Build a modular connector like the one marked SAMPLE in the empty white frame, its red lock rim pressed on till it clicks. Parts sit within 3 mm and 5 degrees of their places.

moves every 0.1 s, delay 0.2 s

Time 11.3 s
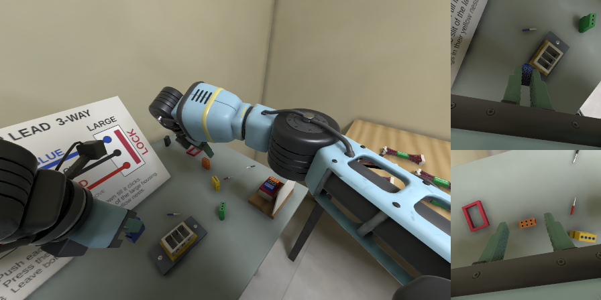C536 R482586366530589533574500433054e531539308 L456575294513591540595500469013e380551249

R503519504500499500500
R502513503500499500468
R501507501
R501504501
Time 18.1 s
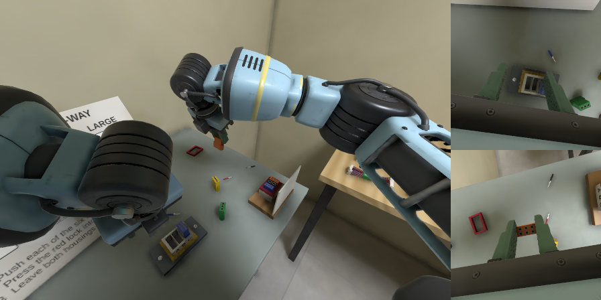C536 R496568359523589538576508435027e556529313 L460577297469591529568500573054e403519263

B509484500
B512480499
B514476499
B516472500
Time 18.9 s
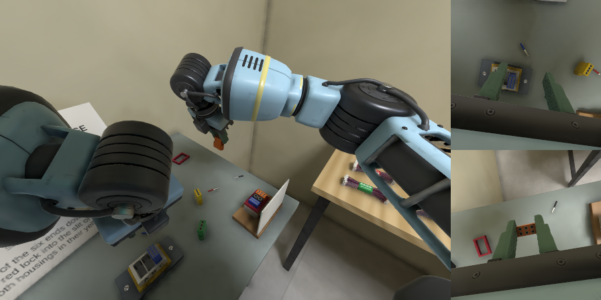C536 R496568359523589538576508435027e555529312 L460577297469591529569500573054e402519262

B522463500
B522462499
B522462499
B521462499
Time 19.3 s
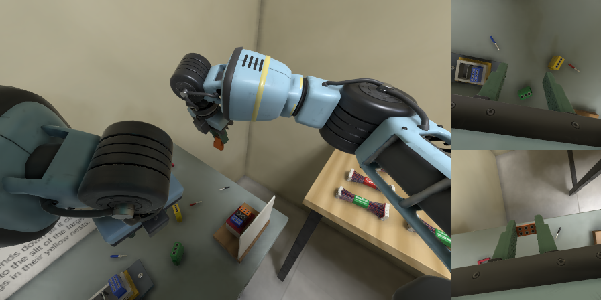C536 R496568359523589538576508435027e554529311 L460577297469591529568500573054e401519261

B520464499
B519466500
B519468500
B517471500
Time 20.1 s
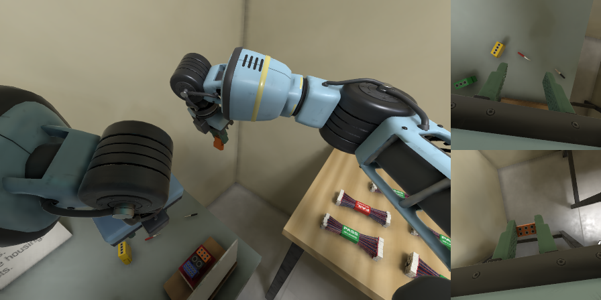C536 R496568359523589538576508435027e556529313 L460577297469591529568500573054e403518263

B505491500
B503495500
hold
hold
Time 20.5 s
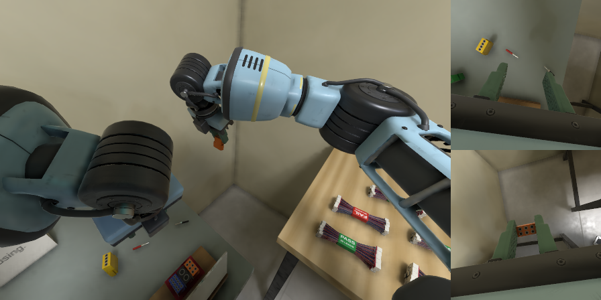C536 R496568359523589538576508435027e556529312 L460577297469591529568500573054e403518263

hold
hold
L499500501
L493500505500498500500
L485500510500496500500
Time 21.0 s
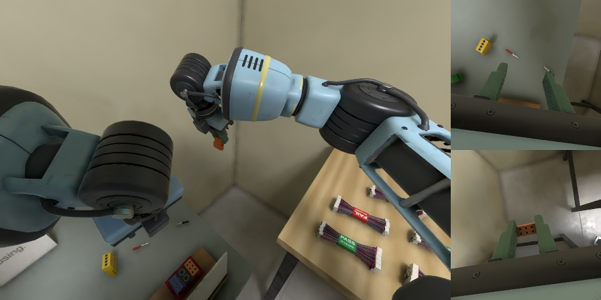C536 R496568359523589538576508435027e556529313 L460577297469591529568500573054e403519263

L473500518500493500500
L463500525501491501500
L456500530501490501500
L454499532500489501500
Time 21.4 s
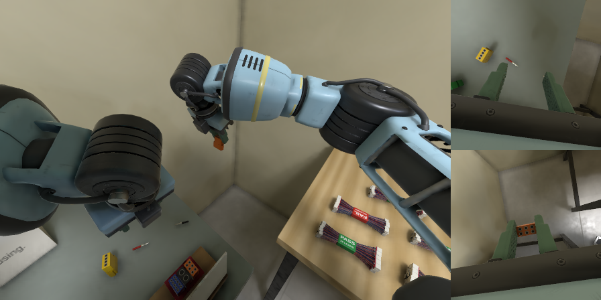C536 R496568359523589538576508435027e556529313 L454577301467591527564500577054e400520262

L454499532500488500500
L453499532501488501500e492504495
L453500532501489501500e496501497
L453499532501489501500
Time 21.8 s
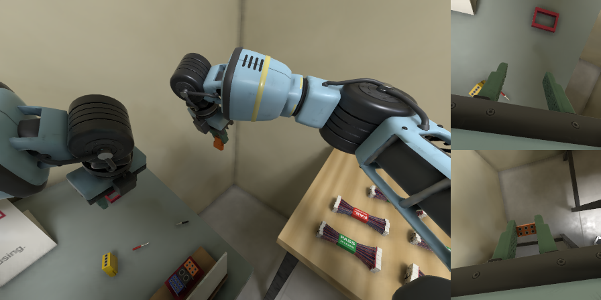C536 R496568359523589538576508435027e556529313 L435577315463590522551500586054e393523258

L454499532501489501500
L454499532501489501500
L454500533501488501500
L455500532501488501500
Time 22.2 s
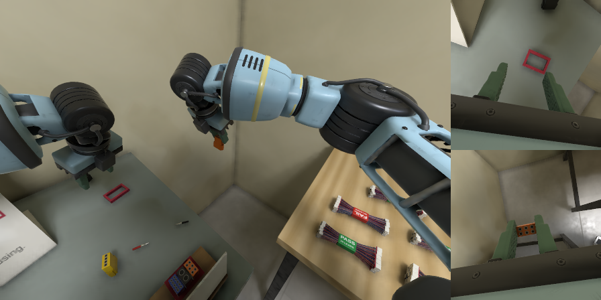C536 R496568359523589538576508435027e556529313 L415577329459590516535500594054e393524258

L459501530501490501500
L462503527500491501500
L469509523500492501500
L477517517501494501500
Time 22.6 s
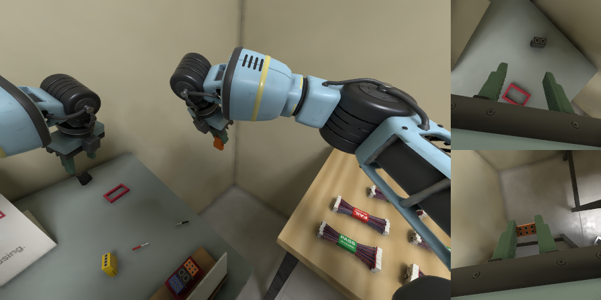C536 R496568359523589538576508435027e556529313 L396577342456589509519500598054e399528264

L487519511501497501500
L495516505
L500510502
hold
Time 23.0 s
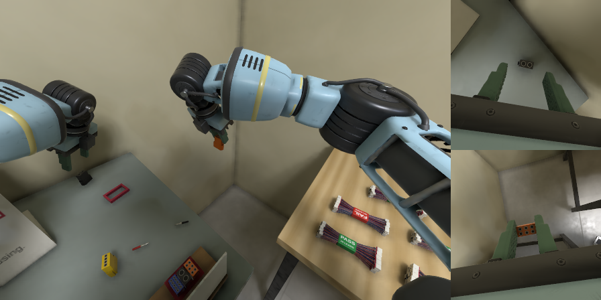C536 R496568359523589538576508435027e556529313 L385583349455589504510500600054e408535270

hold
hold
L499508500
L497517500500499500500
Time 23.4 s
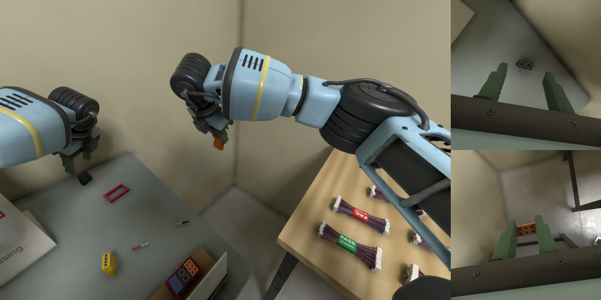C536 R496568359523589538576508435027e556529313 L385585350454589504510500600054e408536270

L495524500
L495523501
L495519501
L496513500500500500468
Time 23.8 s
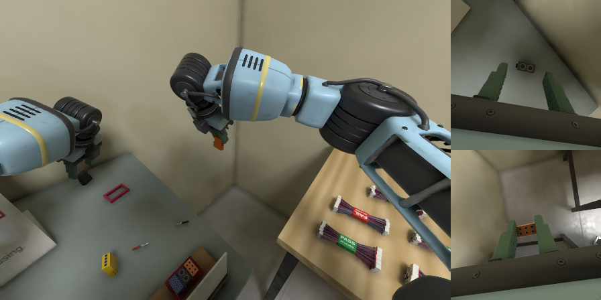C536 R496568359523589538576508435027e556529313 L383593350454589504509500600054e408539271

L498508500
hold
L500501500
hold
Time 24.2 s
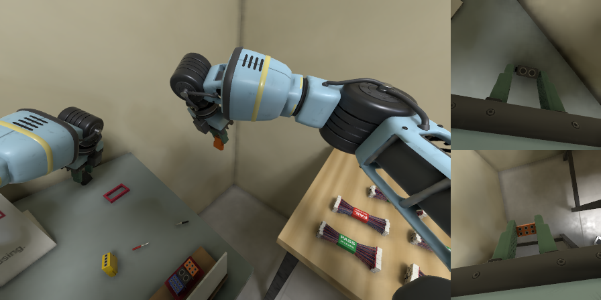C536 R496568359523589538576508435027e556529313 L382598350454589504509500600029e408543271

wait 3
L500490500
L501480499500501500500
L504470495501505500500
L508469488500510500500
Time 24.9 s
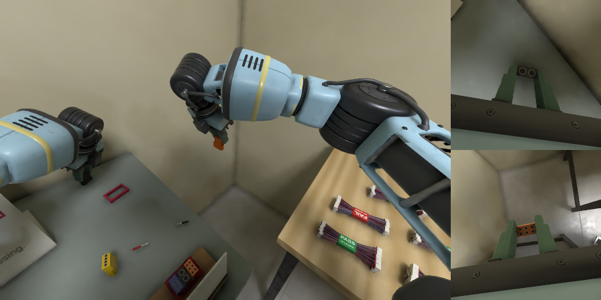C536 R496568359523589538576508435027e556529313 L382596350454589504509500600027e408542271

L512475482500515500500
L515486479500519500500
L517492475500522499500e465484469
L520492472499524499500e468486467
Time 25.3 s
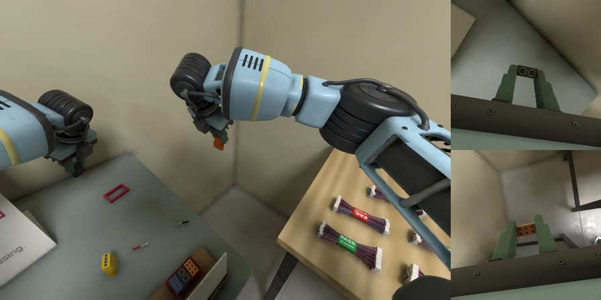C536 R496568359523589538576508435027e556529313 L385584346455589511523500597027e397533264

L523492468499527500500
L524492467500529500500
L525492466500529499500
L525492465499530499500
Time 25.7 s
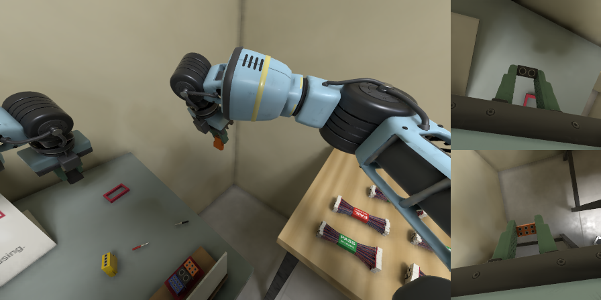C536 R496568359523589538576508435027e556529313 L393581334461588526555500583027e383528250

L525492465499530500500
L526492466500529500500e483498467
L525492467500528499500
L521493471499525499500
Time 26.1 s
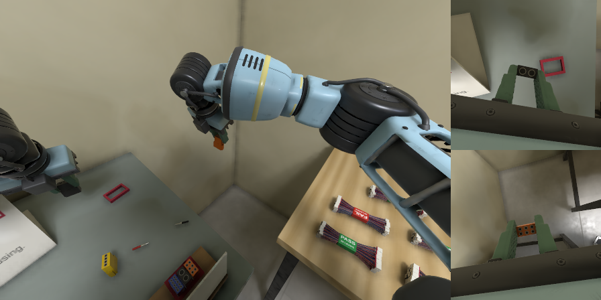C536 R496568359523589538576508435027e556529313 L404577319476588540585500552027e372527235

L517495476499520500500
L513496484500514500500
L508498490500509500500
L503499495
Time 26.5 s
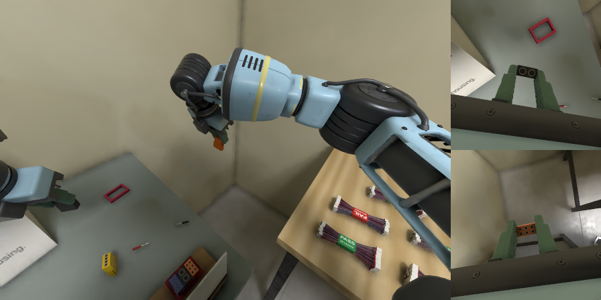C536 R496568359523589538576508435027e556529313 L413574306491589546598500519027e367528223

L501500499
hold
hold
B500500501
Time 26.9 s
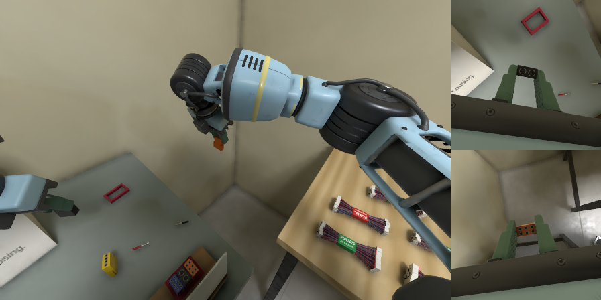C536 R496568359523589538576508435027e556529313 L415574303495589546599500511027e366529221

B498501509
B496503522
B493504537
B491505550
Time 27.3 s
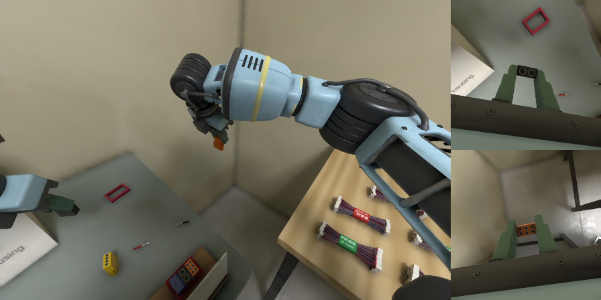C536 R496568359523589538576508435027e556529313 L415574303495589546599500511027e366529221

B489506561
B487507568
B486507573
B486507574
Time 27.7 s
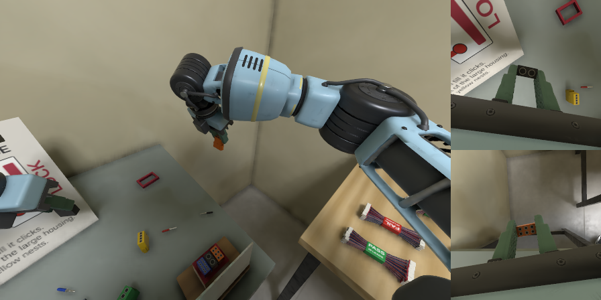C536 R496568359523589538576508435027e556529313 L415574303495589546599500511027e366529221

B487507572
B488506567
B489505559
B491505548
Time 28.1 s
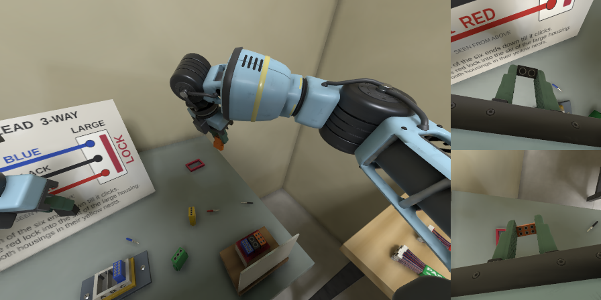C536 R496568359523589538576508435027e553529313 L415574303495589546599500511027e365529217

B494504535
B496502520
L500500501499500500500
hold
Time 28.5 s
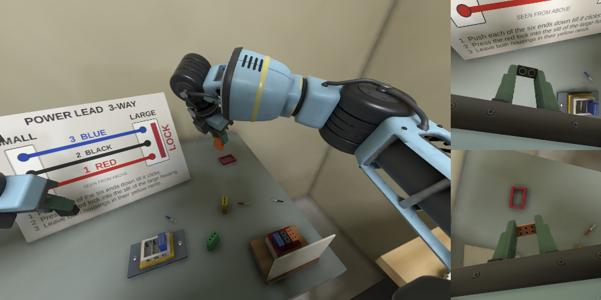C536 R496568359523589538576508435027e556529313 L415574303495588546599500511027e366529221

hold
hold
hold
hold
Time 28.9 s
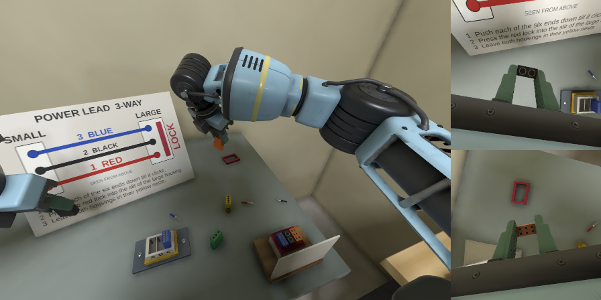C536 R496568359523589538576508435027e556529313 L415574303495589546599500511027e366529221

hold
L506500500500505500500
L513500499500511500500
L524500497500519500500
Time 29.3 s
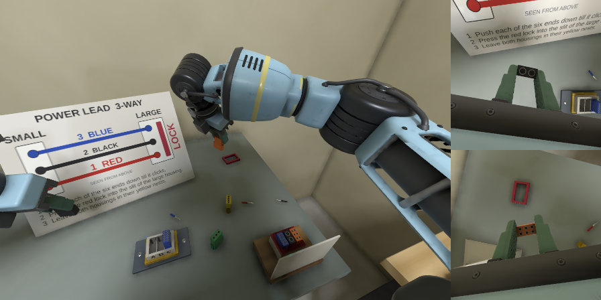C536 R496568359523589538576508435027e556529313 L415574303495589546599500510027e366529221

L533500496500526500500
L538499496500530500500
L539499495500532500500e504500511
L539500495500533499500e505498512
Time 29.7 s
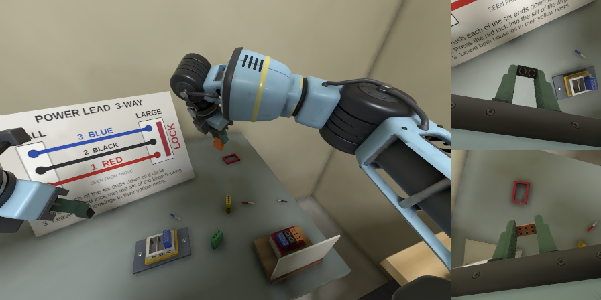C536 R496568359523589538576508435027e556529313 L426574302509589545598500479027e366529223

L539500494500533499500
L538500494500532500500
L538500494501532500500
L536502494501531500500
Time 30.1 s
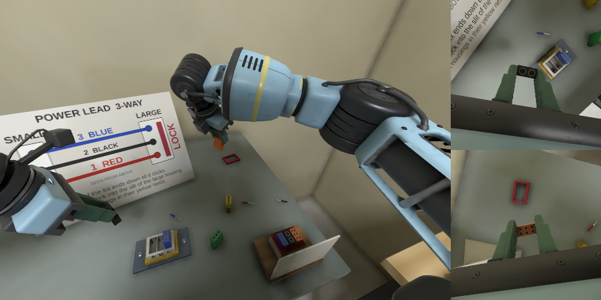C536 R496568359523589538576508435027e556529313 L443574299529589535577500436027e369529228

L533505494500528500500
L528511495500523499500
L522516496500518499500e509506516
L512518497500511500500e505507510
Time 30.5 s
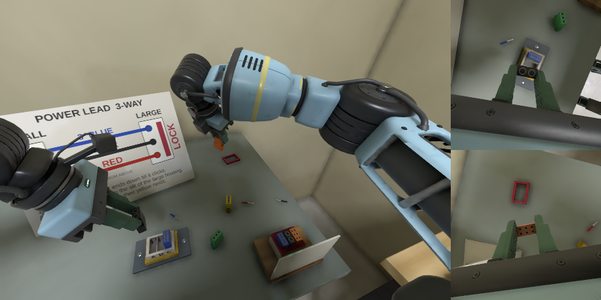C536 R496568359523589538576508435027e556529313 L458575297541589520543500410027e373531238

L504515498e502505504
L500509499500501500500e499504500
hold
hold
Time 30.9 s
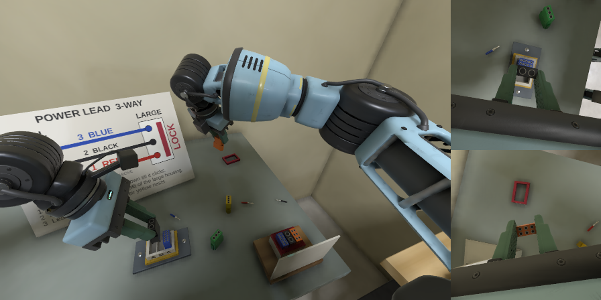C536 R496568359523589538576508435027e556529313 L462582295544589514530500405027e376534243

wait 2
L501502499
L501504499
L501505499
L500505499
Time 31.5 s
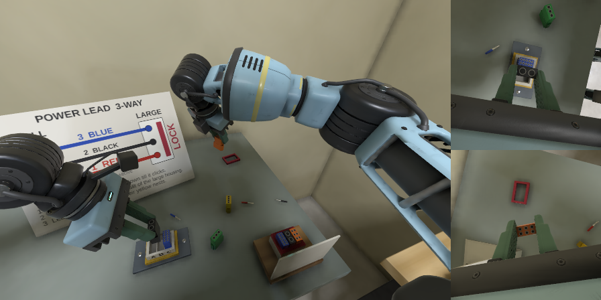C536 R496568359523589538576508435027e556529313 L462582295544589514530500405027e376535243

L500506499
L500506500
L500505500
L500505500
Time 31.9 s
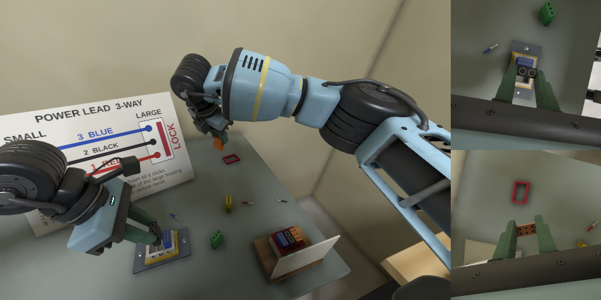C536 R496568359523589538576508435027e556529313 L462585295544589514530500405027e375536243

L500505500
L500505500
L500506500
L500506500
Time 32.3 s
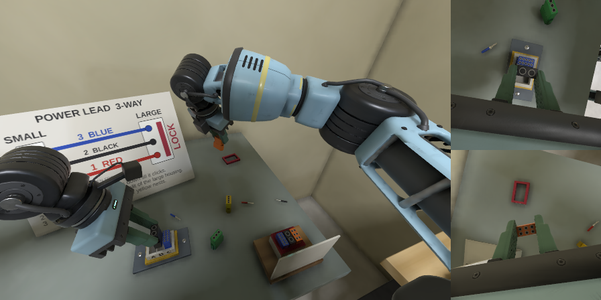C536 R496568359523589538576508435027e556529313 L462587295544589514530500405027e375537243

L500505500
L500505500
L500505500
L500505500
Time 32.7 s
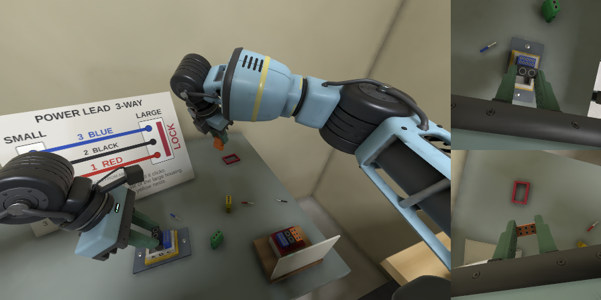C536 R496568359523589538576508435027e556529313 L462589295544589514530500405027e375538243

L500505500
L500507499
L500506499
L500506499
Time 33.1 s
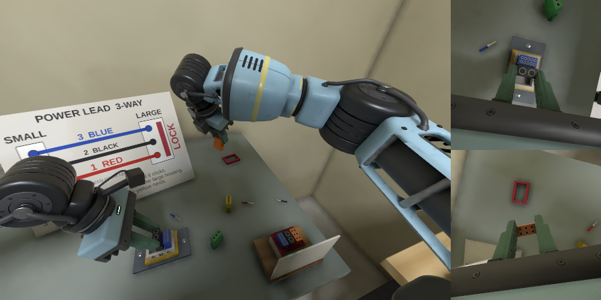C536 R496568359523589538576508435027e556529313 L462591295544589514530500405027e375539243

L500506499
L500506499
L500505499
L500505499
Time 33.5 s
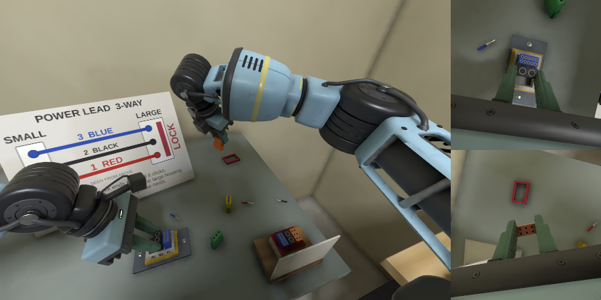C536 R496568359523589538576508435027e556529313 L462594295544589514530501405027e375541243

hold
hold
L501501499
hold
